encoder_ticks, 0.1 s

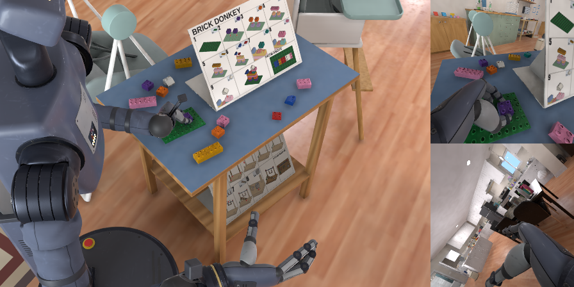R joints -3 24 31 131 65 -49 73, 494 -319 1154, 60 80 7, 80 -60 -5, 96, tips 15 -12 123, 21 106 124, 4 106 125, -13 107 122, -28 104 102. L joints -23 15 -12 114 -44 -91 150, 338 373 744, 59 29 -75, 47 -88 2, 14, tips 16 -26 124, 16 -65 125, 6 -45 63, -10 -42 56, -22 -42 51. Torso joints 716. Base. Camera 330 -738 1936, 6 63 -77, 99 -11 -1
2009,2327,2402,3537,2786,1494,2882,96,15,-12,123,21,106,124,4,106,125,-13,107,122,-28,104,102,1791,2216,1909,3340,1553,1012,3752,14,16,-26,124,16,-65,125,6,-45,63,-10,-42,56,-22,-42,51,716,0,0,2048

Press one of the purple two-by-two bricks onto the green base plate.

2010,2327,2402,3536,2786,1494,2882,96,15,-12,123,21,106,124,4,106,125,-13,107,122,-28,104,102,1792,2216,1910,3339,1556,1014,3751,0,19,-61,109,21,-31,109,6,-45,63,-11,-42,57,-21,-42,51,716,0,0,2048
